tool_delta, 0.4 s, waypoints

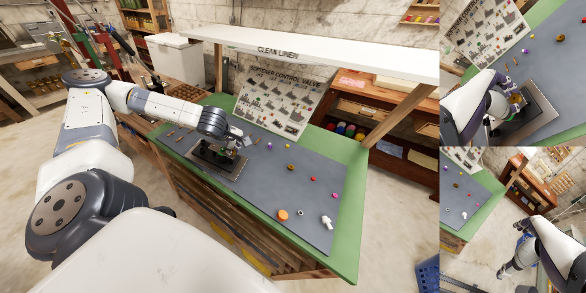R 421 207 -96, 0 100 0, 60 0 80, 96, tips 15 -12 123, 21 106 124, 4 106 125, -13 107 122, -28 104 102. L 52 438 386, -1 100 -1, -61 -1 -79, 17, tips 15 -30 124, 24 -62 125, 6 -62 124, -10 -40 61, -21 -40 55. Base. Head 37 47. Camera 1402, 0 73 68, 100 0 0

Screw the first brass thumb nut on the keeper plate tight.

R499501500500500500500 L501500500500500581485t503472490i498512496m499512495r500499496l500500498 B500500500 E500500
